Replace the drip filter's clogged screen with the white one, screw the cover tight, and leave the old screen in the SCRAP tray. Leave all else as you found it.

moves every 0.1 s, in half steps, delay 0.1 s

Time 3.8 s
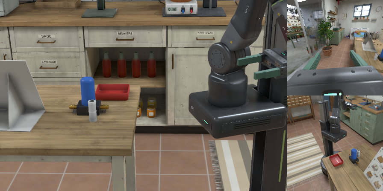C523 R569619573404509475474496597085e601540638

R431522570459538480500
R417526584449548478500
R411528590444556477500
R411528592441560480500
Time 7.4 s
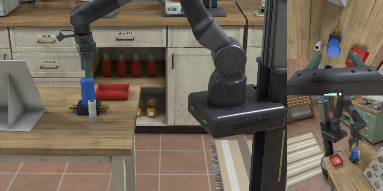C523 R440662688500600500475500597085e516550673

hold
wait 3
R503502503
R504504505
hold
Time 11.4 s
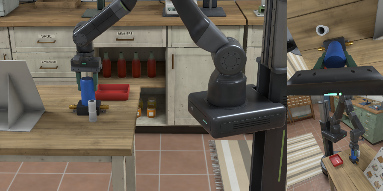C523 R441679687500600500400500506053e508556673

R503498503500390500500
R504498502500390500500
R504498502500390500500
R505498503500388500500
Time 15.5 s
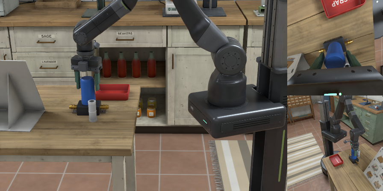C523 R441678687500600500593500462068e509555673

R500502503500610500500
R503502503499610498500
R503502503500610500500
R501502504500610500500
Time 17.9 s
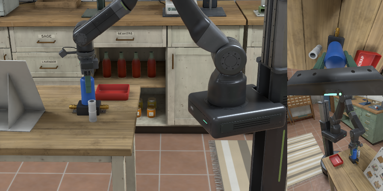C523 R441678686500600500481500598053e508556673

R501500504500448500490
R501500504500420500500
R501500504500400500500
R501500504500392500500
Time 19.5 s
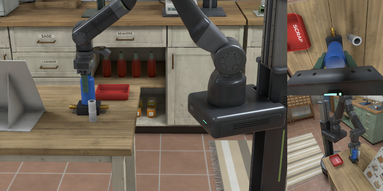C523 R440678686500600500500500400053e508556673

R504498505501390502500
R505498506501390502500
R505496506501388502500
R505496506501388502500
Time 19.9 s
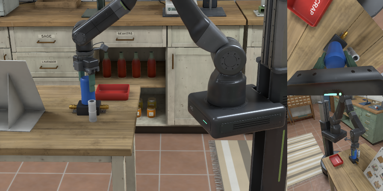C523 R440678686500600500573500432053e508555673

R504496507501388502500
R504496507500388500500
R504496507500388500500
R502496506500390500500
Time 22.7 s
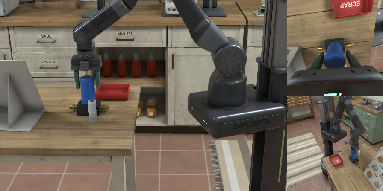C523 R441677686500600501598500482068e509555673

R501502502499610498500
R501502502499610498500
R501502504500610500500
R501502504500610500500
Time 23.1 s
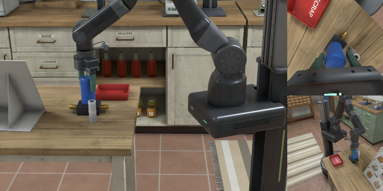C523 R441677686500600500554500416068e509555673

R501502502500610500500
R501502502498610501500
R503500503498610501500
R503500503500610500500
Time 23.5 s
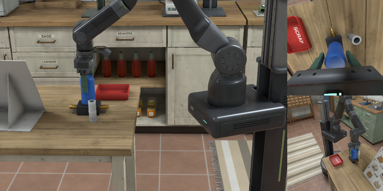C523 R441677686500600500474500403068e509555673

R501502502500610500500
R500502503500610500500
R501502504500610500500
R503502503500610500500
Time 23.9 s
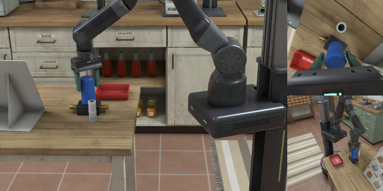C523 R441677686500600500412500453068e509555673

R501502502498610501500
R501502502498610501500
R501502504500610500500
R501502504500610500500
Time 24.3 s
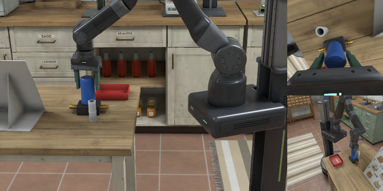C523 R441677686500600500406500533068e509555673

R501502502500610500500
R503502503498606501500
R503502503498588501500
R501500504500566500460
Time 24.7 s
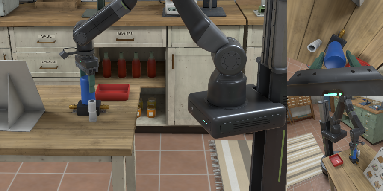C523 R441677686500600500457500590068e509555673

R500500503500538500460
R501502502500516500460
R503502503500504500460
R501502504500498500490
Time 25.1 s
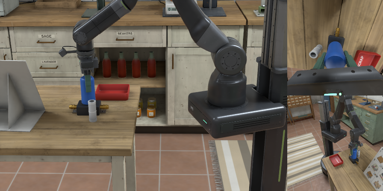C523 R441677686500600500481500598054e509555673

R501502504500474500490
R501502504500448500490
R501502504500420500500
R501502504500398500500
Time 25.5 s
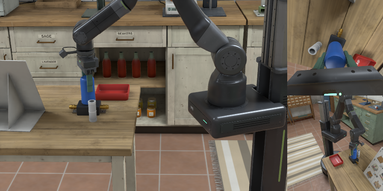C523 R441677686500600500456500590054e509555673

R501500504500388500500
R501500504500388500500
R503500503500388500500
R503500503500388500500
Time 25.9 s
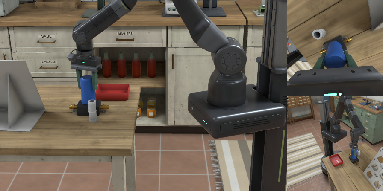C523 R441677686500600500405500530054e509555673

R503500503500388500500
R503500503500390500500
R504500505500390500500
R504500505500388500500
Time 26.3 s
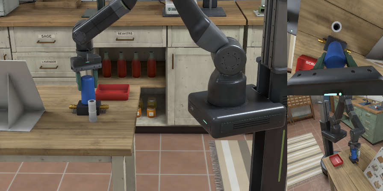C523 R440677686500600500414500450054e509555673

R504500505500388500500
R504500505500388500500
R504498505500388500500
R504498505500388500500
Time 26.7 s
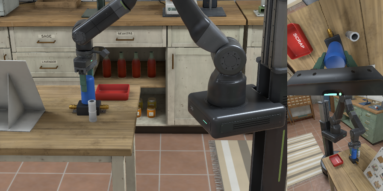C523 R440677686500600500479500402054e509555673

R504498505500390500500
R504498505500390500500
R504498505500388500500
R504498505500388500500
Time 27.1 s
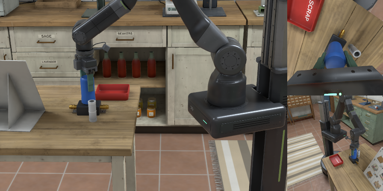C523 R440677686500600500558500419054e509555673

R504498505500388500500
R504498505500388500500
R502498506500388500500
R502498506500390500500
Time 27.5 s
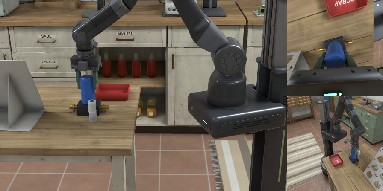C523 R441677686500600500600500499054e509555673

R502496506500390500500
R502496506500388500500
R502496506500388500500
R502496506500392500500
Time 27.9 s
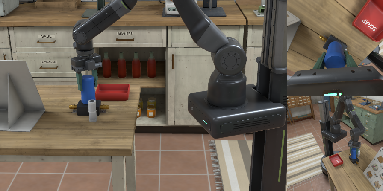C523 R441677686500600500575500566054e509555673

R502496506500410500500
R502496506500432500500
R502496506500462500500
hold
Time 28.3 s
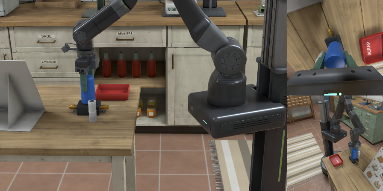C523 R441677686500600500525500597054e509555673

hold
R502496506500502500514
hold
R502496506500504500500
R501496504500510500500
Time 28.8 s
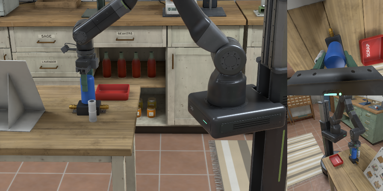C523 R441676686500600500523500597055e509555673

R500502503500528500500
R501504502500548500500
R501504502500572500500
R501502502500590500500
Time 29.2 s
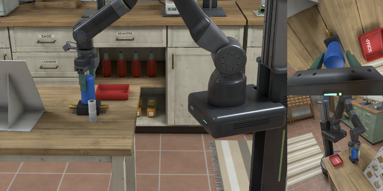C523 R441676687500600500542500591068e510555673

R500502503500598500500
R501502504498600501500
R503502503498600501500
R503502503500600500500
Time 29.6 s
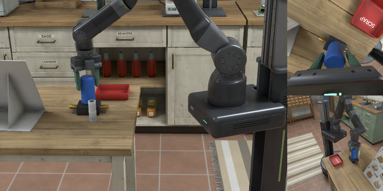C523 R441676686500600500591500542068e509555673

R501502502499600498500
R500504503499600498500
R501504504500600500500
R503502503500598500500
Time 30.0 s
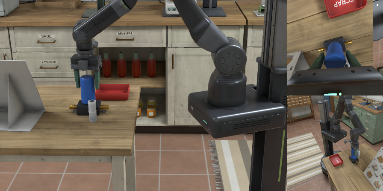C523 R441676686500600500595500468068e509555673

R501500502500582500500
R500502503500560500460
R501502502500534500460
R503502503498514501460
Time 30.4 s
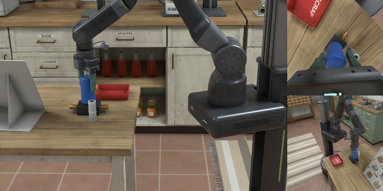C523 R441677686500600500560500420068e509555673

R503502503498504501500
R501502504500498500460
R500500503500478500490
R500500503500456500490
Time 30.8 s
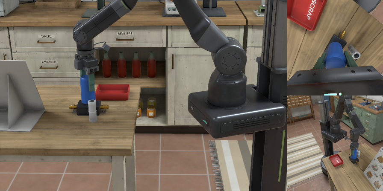C523 R441677686500600500555500417054e509555673

R500500503500432500490
R500498503500414500500
R503498503500408500500
R503498503500406500500
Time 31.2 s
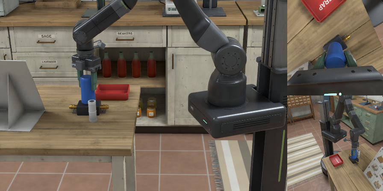C523 R441677686500600500587500451054e509555673

R503496503500406500500
R503496503500406500500
R503496503500406500500
R504496502500408500500
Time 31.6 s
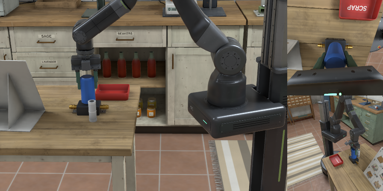C523 R440677687500600500598500518054e509555673

R504494502500422500500
R503498503500442500500
R503502503500468500500
hold
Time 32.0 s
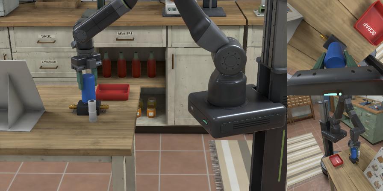C523 R441675686500600500573500569054e510554673

hold
hold
R501488504
R500470503
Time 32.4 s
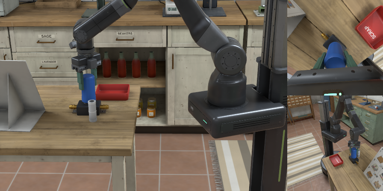C523 R441675686499600500569500572054e510554673

R500442503
R501420502
R500410506
R496412511
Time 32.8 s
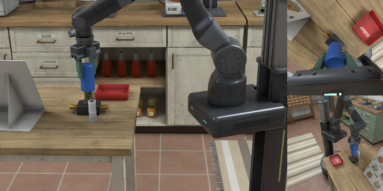C523 R441661686499600500569500572054e516550673

R488436529499498498500
R478466548
R466498568500496500500
R461520581500494500500
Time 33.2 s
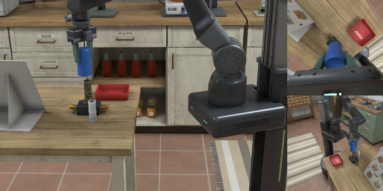C523 R437649693500600500569500573054e519548675

R461536581500494500500
R464546575500496500500
R474558559
R483570541500498500500
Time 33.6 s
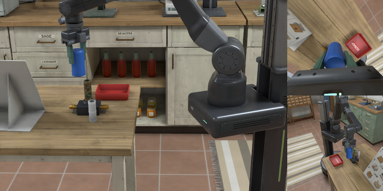C523 R429657710501600499566500575054e509556683

R490580522
R498582510
R501566504
R503542503501500502500
